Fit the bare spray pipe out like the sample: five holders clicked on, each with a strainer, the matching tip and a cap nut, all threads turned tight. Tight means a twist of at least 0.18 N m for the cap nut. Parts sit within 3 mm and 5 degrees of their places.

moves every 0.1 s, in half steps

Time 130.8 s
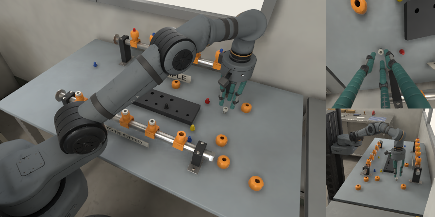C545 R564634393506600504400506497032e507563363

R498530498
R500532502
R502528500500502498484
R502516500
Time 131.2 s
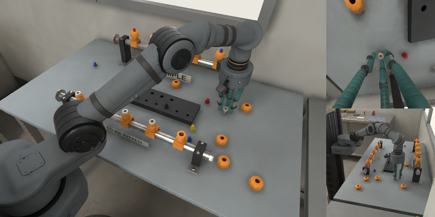C545 R564641393506600504400506498028e506563364

R500506500500500500500
hold
hold
R500490500
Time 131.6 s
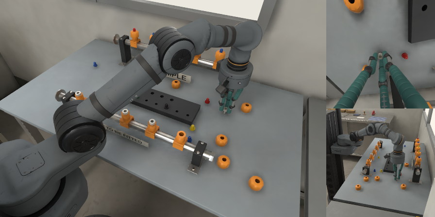C545 R564641393506600504400506498018e506563364

R500476500
R498448498
R493426495
R476418477
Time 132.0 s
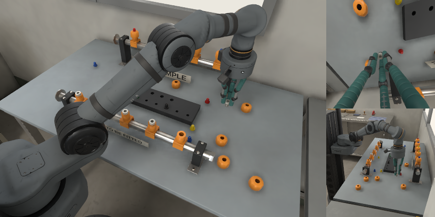C545 R563628392507600504400507498018e506560362

R458420462
R441424448
R435434443
R429454436
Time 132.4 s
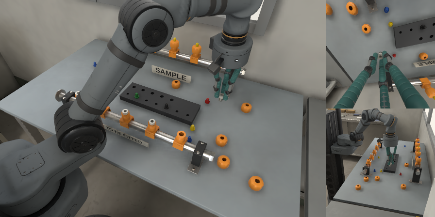C545 R550612380507600504400507498018e493543354

R425474431
R421488431
R423496431
R425502431498500502500
